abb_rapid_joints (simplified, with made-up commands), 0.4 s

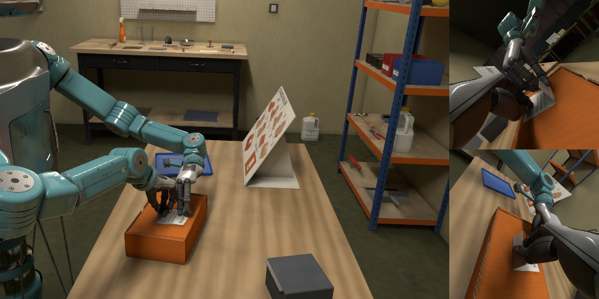R joints 71 40 -84 107 57 -46 19, 477 -64 91, 2 7 -100, 61 79 6, 0, tips 33 52 120, 24 52 124, 5 45 120. L joints 55 10 -50 54 109 -60 -82, 531 -44 84, 0 -54 -84, 0 84 -54, 0, tips 12 -46 121, 23 -46 124, 4 -50 126. Torso joints 318. Base. Camera 637 -997 657, 0 93 -38, 100 2 4
T_ROB_R: MoveAbsJ [70.9,39.9,-83.9,106.7,57.1,-46.1,19.3], v10, fine, tool0;
T_ROB_R: g_MoveTo 0.0;
T_ROB_R: Set_thumb [33.5,51.8,120.2];
T_ROB_R: Set_index [24.1,51.8,123.9];
T_ROB_R: Set_middle [4.8,44.9,120.2];
T_ROB_L: MoveAbsJ [55.2,10.3,-49.8,54.5,108.7,-60.3,-82.1], v10, fine, tool0;
T_ROB_L: g_MoveTo 0.0;
T_ROB_L: Set_thumb [12.5,-45.7,121.4];
T_ROB_L: Set_index [22.7,-46.1,124.3];
T_ROB_L: Set_middle [4.1,-50.3,126.0];
Set_torso [317.8];
Set_base [0.0,0.0,0.0];

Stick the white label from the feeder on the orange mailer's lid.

T_ROB_R: MoveAbsJ [70.9,40.1,-83.8,106.7,57.4,-45.8,19.0], v10, fine, tool0;
T_ROB_R: Set_thumb [19.8,70.8,110.3];
T_ROB_R: Set_index [20.0,37.3,116.7];
T_ROB_R: Set_middle [4.8,45.1,120.3];
T_ROB_L: MoveAbsJ [55.2,10.0,-50.0,53.7,108.5,-60.4,-82.4], v10, fine, tool0;
T_ROB_L: Set_thumb [14.5,-46.9,122.0];
T_ROB_L: Set_index [20.5,-44.0,123.9];
T_ROB_L: Set_middle [4.1,-44.9,124.5];
Set_base [-0.1,-0.1,0.0];
